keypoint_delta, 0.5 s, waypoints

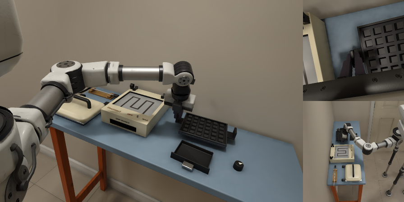R 146 416 649, 11 94 32, 93 1 -37, 8. Base. Camera 471, 4 48 88, 100 -8 0

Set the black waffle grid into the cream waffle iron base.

R371381554513500498498499502 B500500500
